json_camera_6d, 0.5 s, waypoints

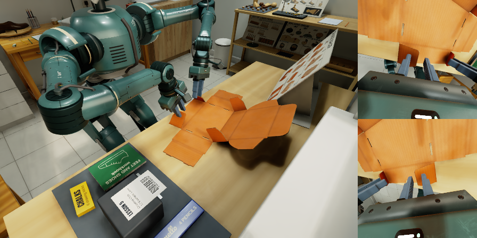R 7 -31 787, 29 56 78, -51 78 -37, 22. L 80 -107 876, -9 94 32, -51 23 -83, 34. Base. Camera 1339, -1 -76 -64
{"right": {"position": [0.007, -0.031, 0.787], "rotation": [0.813, 0.289, -0.506, -0.507, 0.779, -0.370], "gripper": 0.022}, "left": {"position": [0.080, -0.107, 0.876], "rotation": [0.856, 0.238, -0.460, -0.510, 0.234, -0.828], "gripper": 0.034}, "base": [0.000, 0.000, 0.000]}

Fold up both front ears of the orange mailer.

{"right": {"position": [-0.009, -0.017, 0.766], "rotation": [0.784, 0.158, -0.600, -0.541, 0.646, -0.538], "gripper": 0.016}, "left": {"position": [0.095, -0.125, 0.893], "rotation": [0.828, 0.107, -0.551, -0.539, 0.427, -0.726], "gripper": 0.016}, "base": [0.000, 0.000, 0.000]}
